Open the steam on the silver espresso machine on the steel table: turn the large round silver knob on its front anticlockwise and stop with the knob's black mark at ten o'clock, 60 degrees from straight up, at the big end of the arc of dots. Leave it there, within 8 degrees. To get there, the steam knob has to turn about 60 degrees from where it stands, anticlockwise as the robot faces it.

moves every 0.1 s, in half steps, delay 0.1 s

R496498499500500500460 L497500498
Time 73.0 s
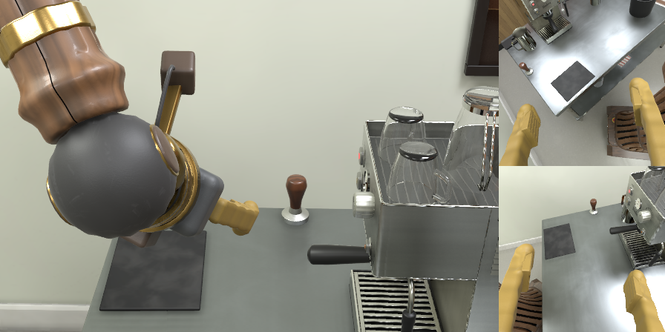C530 R486583384511555582588532466100e437498370 L398563493561568458446496416100e290501528

R502502501501504498460e518510523
R507508510505512496460e524514535
R516518522508522493468e527516537
R524526535512532491500e527516537 L497498498
R526532542513538489500e529518541
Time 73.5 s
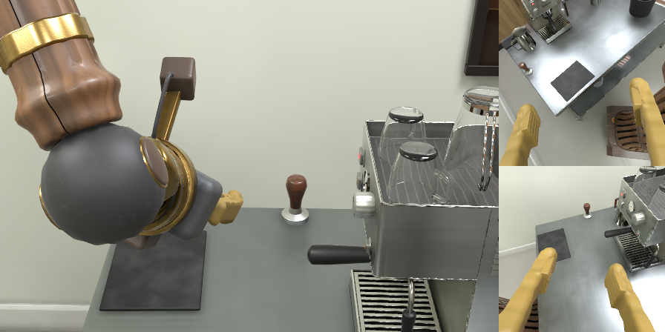C530 R489586388522552583585531458056e439499373 L398563493561568458446496416100e290501528

R527536547514542488500e529520534
R526538549514544488500e528522523
R528540550514544488500e526524509
R526540549516544489500e529530504
R525540551516542489500
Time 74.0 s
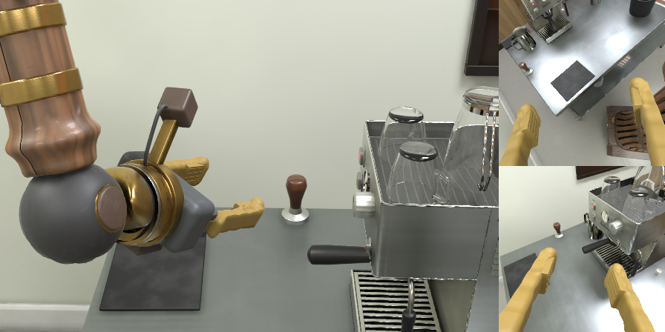C530 R496594399551539576571530437056e443503374 L398563493561568458446496416100e290501528

R525540551514542488500
R525540551514542488500
R526540549514544488500
R526538546516544489500e554574495
R527536545516544489500e556584499
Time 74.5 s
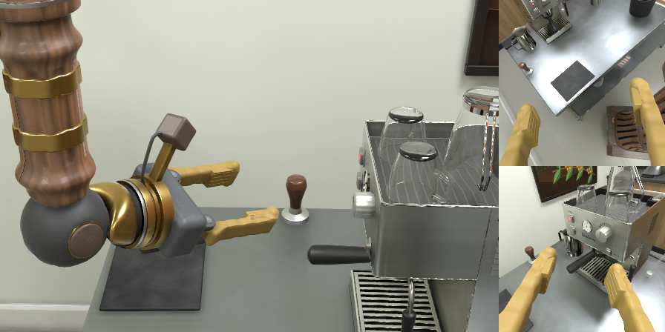C530 R501602410573527562554532422056e449510372 L398563493561568458446496416100e290501528

R526534542514542488500
R529532539514542488500
R529530534514542488500
R525530533516540489500e543620492
R524526528516538489500e530648445
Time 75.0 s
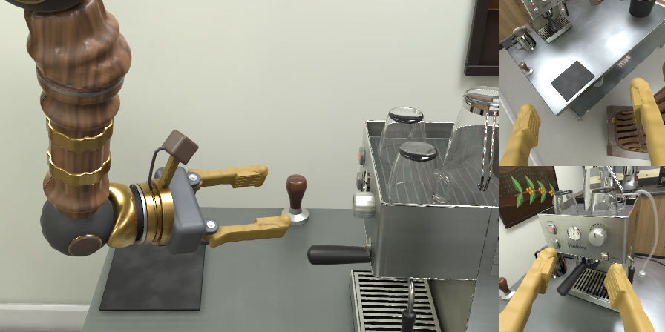C530 R508610420592514536529538412056e461532371 L398563493561568458447496416100e290501528

R527518517513538489500e517658426
R532508507513536489500e508652446
R536502502511536488500e503636482 Le533510517
R536502499511534488500e503616510
R532504497510532490500e505596531
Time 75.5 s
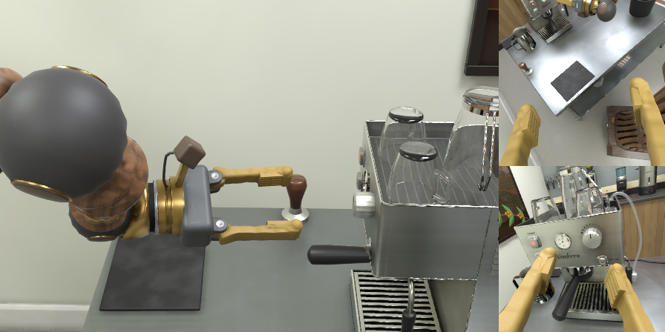C530 R515614424599505510507545411056e462562358 L398563493561568458446496416100e290501528

R526502495512528491500e506574536
R519500494509522494500e506556539
R510498497506512495500e507534535
R504498498502506497500e506524532
Re507512528
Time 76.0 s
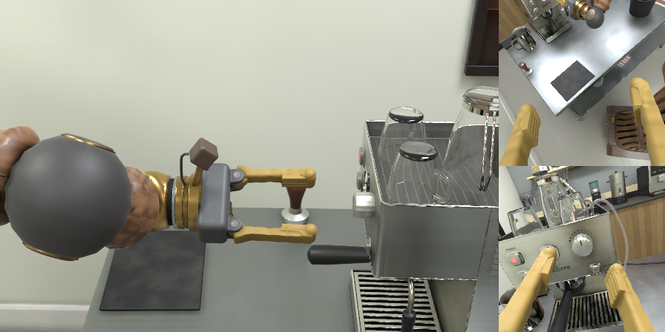C530 R519614424600500496496550414056e462572360 L398563493561568458446496416100e290501528

hold
hold
hold
hold
R497498498
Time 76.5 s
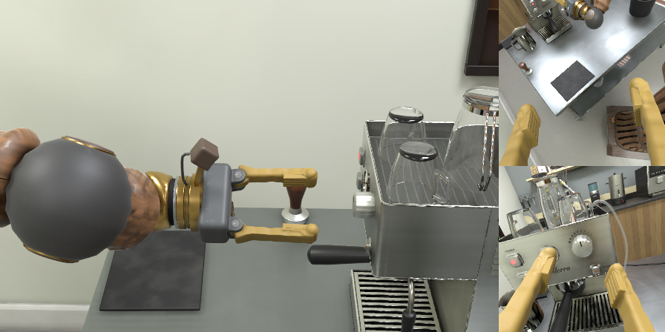C530 R519614423600500495496550414056e462572360 L398563493561568458446496416100e290501528

R495496496
hold
hold
hold
R525496496
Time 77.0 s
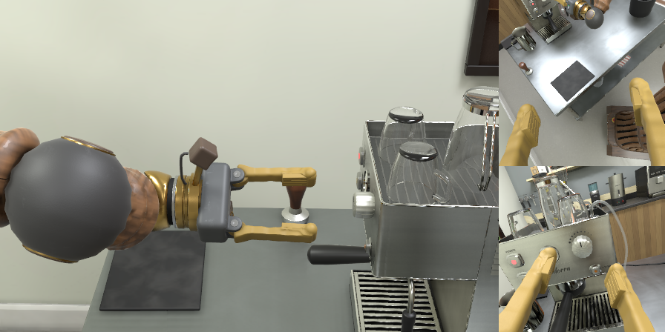C530 R519614423600500495496550414056e462572360 L398563493561568458446496416100e290501528

R552496494
R568494493e506506522
R562496493e505514524
R545498493
R528498496
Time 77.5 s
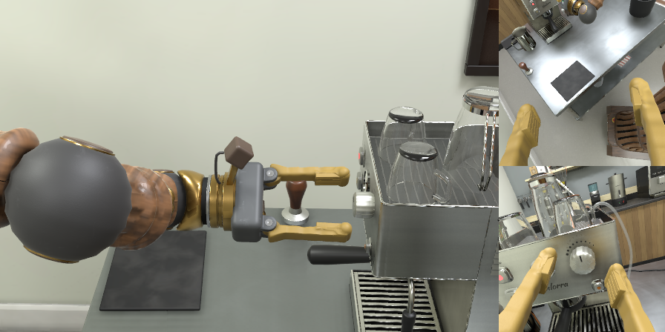C530 R531613423600500495496550414056e461572360 L398563493561568458446496416100e290501528

R512498497500498500500
hold
R500498497
hold
hold
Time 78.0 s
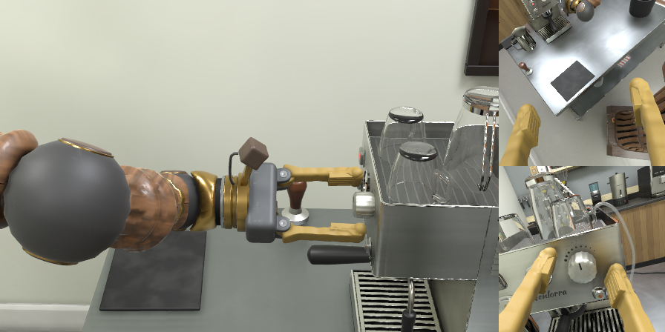C530 R533613423600500496496550414056e461572359 L398563493561568458446496416100e290501528

R497498498500500500460
R497498498500500500460
R497498498500500500460
hold
hold
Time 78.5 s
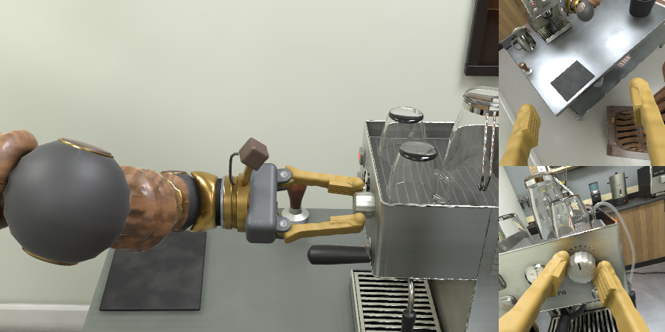C530 R533613422600500495496550414029e461572359 L398563493561568458446496416100e290501528

hold
R497498498493500500500
R497498498482500501500
R497498498464500501500
R497498498449500502500e507510528
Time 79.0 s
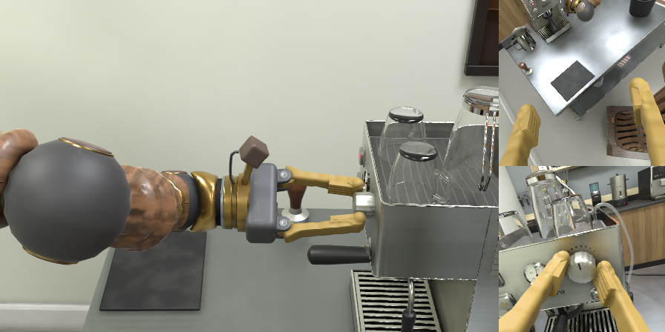C530 R533613422600500495496545411029e461572360 L398563493561568458446496416100e290501528

R497498498436500503500
R497498498430500503500e507512528
R497498498428500504500
R497498498428500504500e507512528
R497498498428500504500
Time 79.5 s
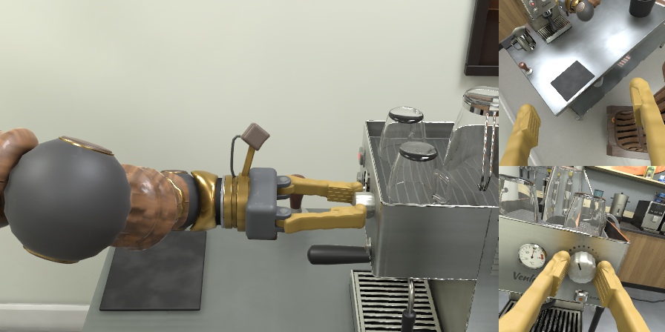C530 R533613422600500495495494400029e462572360 L398563493561568458446496416100e290501528

R497498498428500504500e507512528
R497498498436498503500
R497498498449498502500
R497498498466498499500
hold
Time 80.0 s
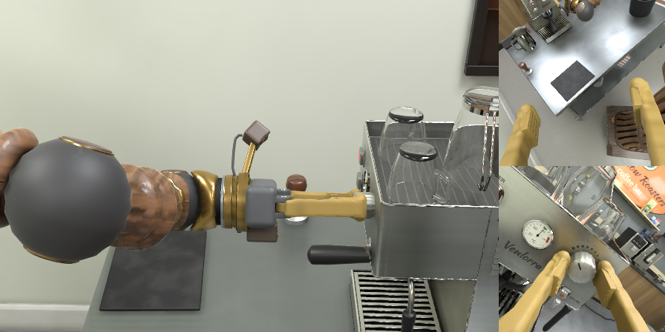C530 R533613422600500495496453412029e462572360 L398563493561568458446496416100e290501528

R497498498493500500500
hold
hold
hold
R494498498500500500527
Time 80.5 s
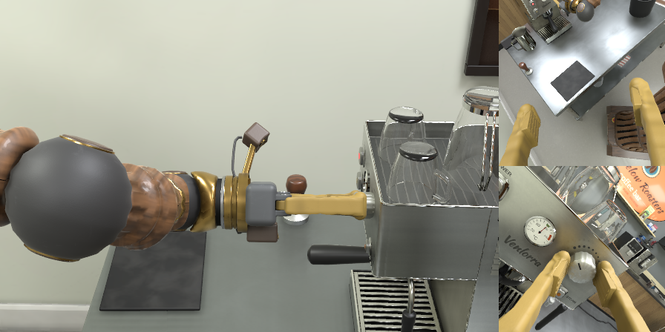C530 R533613422600500495496450413029e462572360 L398563493561568458446496416100e290501528

hold
R491498498
R484498498
R458498499
R427498501e503516517
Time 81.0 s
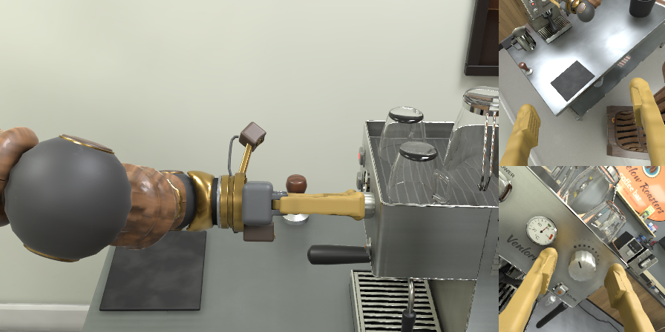C530 R530613423600500496496450413056e462572359 L398563493561568458446496416100e290501528

R399498502e501522516
R387498501e503520520
R397498501e505520526
R416500503
R447500501
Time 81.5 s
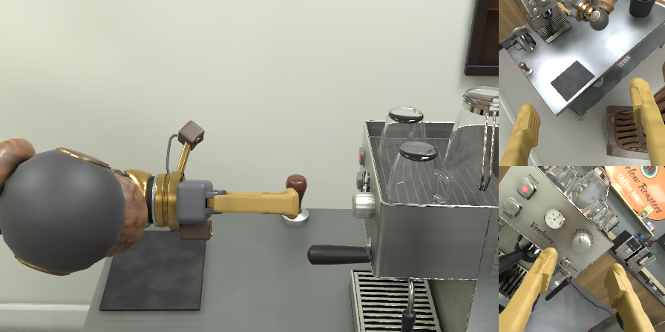C530 R511613423600500496496450413056e461574358 L398563493561568458446496416100e290501528

R471500499
hold
hold
hold
hold
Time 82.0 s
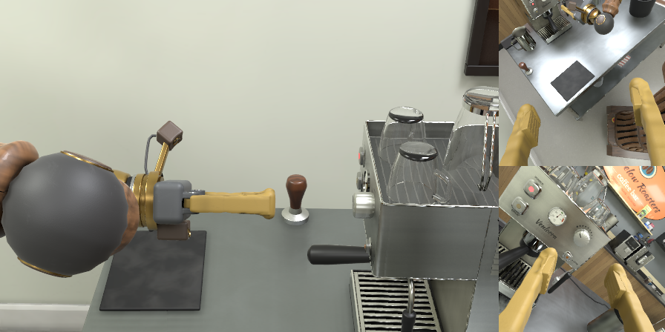C530 R507613424600500496496450413056e461575359 L398563493561568458446496416100e290501528

R498498499
hold
hold
hold
hold
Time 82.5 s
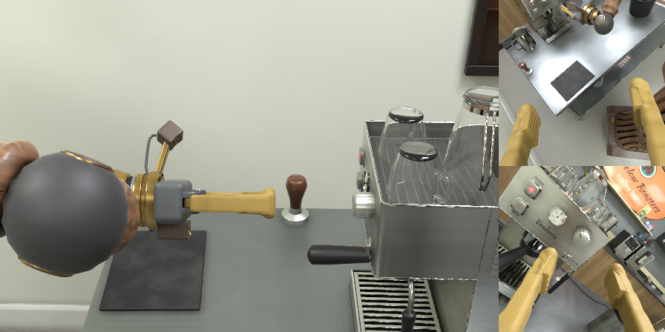C530 R507613424600500495496450413056e461575359 L398563493561568458446496416100e290501528

hold
hold
hold
hold
hold
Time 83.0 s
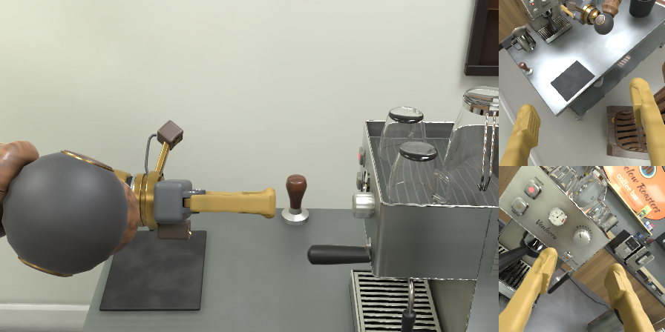C530 R507613424600500495496450413056e461575359 L398563493561568458446496416100e290501528

hold
hold
hold
hold
hold
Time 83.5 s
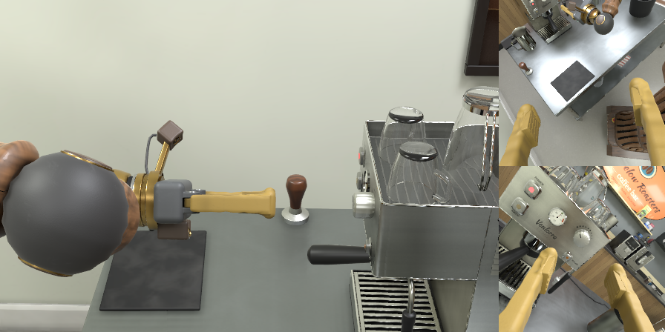C530 R507613424600500495496450413056e461575359 L398563493561568458446496416100e290501528

done
